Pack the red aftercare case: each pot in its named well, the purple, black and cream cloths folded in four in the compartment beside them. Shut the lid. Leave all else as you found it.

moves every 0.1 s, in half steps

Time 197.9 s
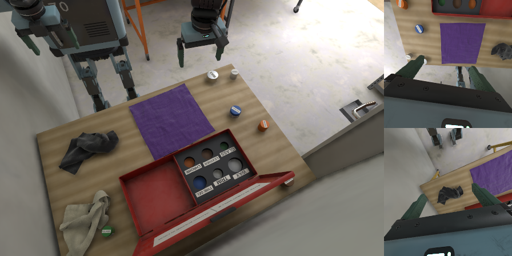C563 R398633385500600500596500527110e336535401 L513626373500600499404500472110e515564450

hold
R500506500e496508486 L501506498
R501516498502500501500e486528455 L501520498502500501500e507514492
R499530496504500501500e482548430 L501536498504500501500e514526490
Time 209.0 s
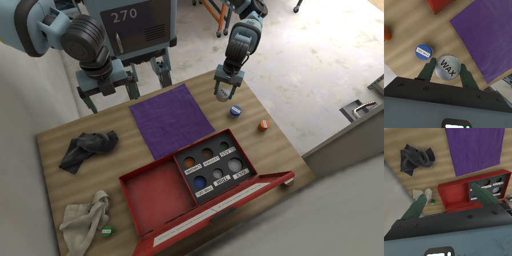C563 R450638335503600493590500543110e375566359 L545692385491597476405499532057e576652469

R467496418491500497500 L513478409
R467502420492500497500e473536486 L513482411
R467504420495498496500e476540485 L514484414
R469502427495500496500 L511486421
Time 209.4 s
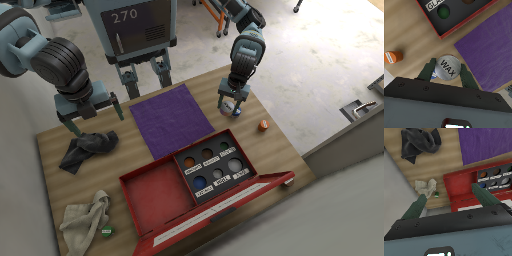C563 R442638317506599488590500544110e369573356 L547688366491597476405499532057e571652452

R475498438494500498500 L509484433
R483502458496500499500 L506492453
R489500473496500499500 L506494470
R495498485 L503496484
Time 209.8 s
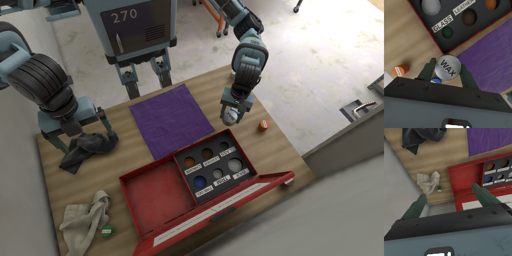C563 R437638307508599485590500544110e368575356 L548685354491597476405500532057e567649442

hold
hold
R501500503
hold
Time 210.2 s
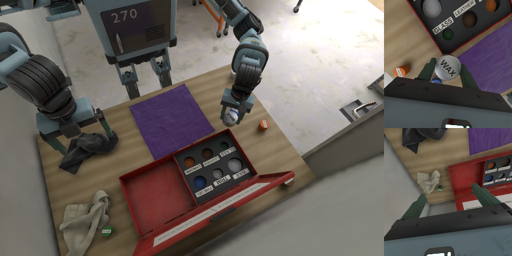C563 R437638306508598484590500544110e368575355 L549685353492597475405500532057e567649441

hold
R505504491
R511508481498500499500
R518514468
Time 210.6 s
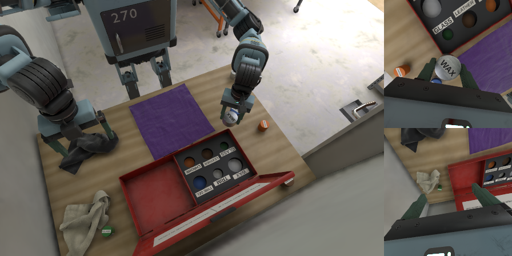C563 R438639304508598484590500544110e370576355 L549685354492597475405500532057e567649441

R522518455497500497500
R531524443495500496500
R536526434494500498500
R537528431494500498500
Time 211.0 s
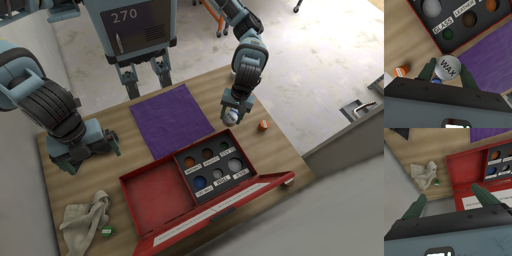C563 R444643292509598481590500544110e379581351 L549685353492597475405500532057e567649441

R537528432495500496500e565528485
R532526441495500496500
R526520450
R520514462496500499500
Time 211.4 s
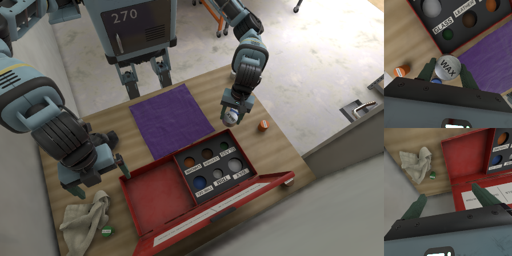C563 R451649279511597478590500544110e393588347 L549685353492597475405500532057e567649441

R512510477
R506504489
hold
hold
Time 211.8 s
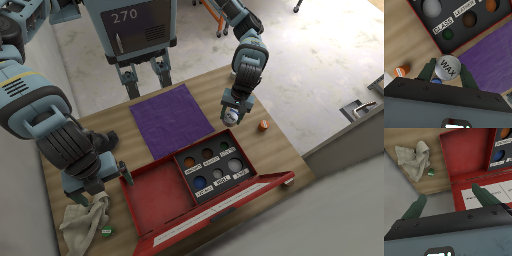C563 R452650276511597477590500545110e397590347 L549685353492597475405500532057e567649441

R498502499 L500498500
R499508497 L500496500
R501518498e491522488 L501494498e508506496
R501526498502500501500e484532479 Le515516493
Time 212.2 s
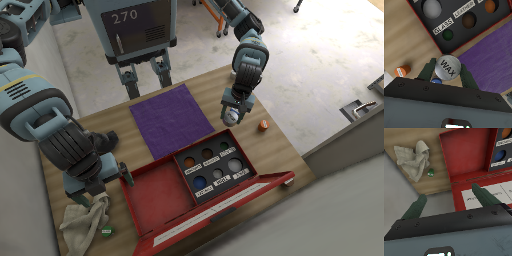C563 R452653276511597478590500545110e396592346 L549685353492597475405500532057e567649441

R498534499e479538476 Le518524492
R501524498e476536477 L501490498e519526490
R500526500e476540477 L501488498498500499500e518528485
R499538502e479550476 Le519536483
